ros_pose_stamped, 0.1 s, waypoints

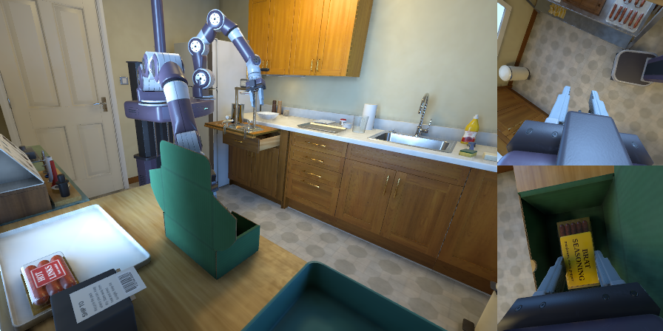R 545 -505 79, 32 -10 -94, -29 -96 1, 54. L 388 198 341, 28 -29 -92, -96 0 -29, 38. Base. Camera 896 -1006 469, -39 86 -34, 91 42 4
right_pose: {position: {x: 0.5446, y: -0.5055, z: 0.0792}, orientation: {x: 0.975, y: -0.143, z: 0.166, w: 0.027}}
right_gripper: {position: 0.0539}
left_pose: {position: {x: 0.3882, y: 0.1984, z: 0.3411}, orientation: {x: 0.677, y: -0.706, z: 0.206, w: 0.001}}
left_gripper: {position: 0.0380}
base: {forward: 0.0000, left: 0.0000, turn_left: 0.000}

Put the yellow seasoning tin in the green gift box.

right_pose: {position: {x: 0.5443, y: -0.5049, z: 0.0637}, orientation: {x: 0.975, y: -0.144, z: 0.168, w: 0.029}}
right_gripper: {position: 0.0659}
left_pose: {position: {x: 0.3879, y: 0.1989, z: 0.3410}, orientation: {x: 0.680, y: -0.704, z: 0.207, w: 0.003}}
base: {forward: -0.0002, left: -0.0002, turn_left: 0.001}
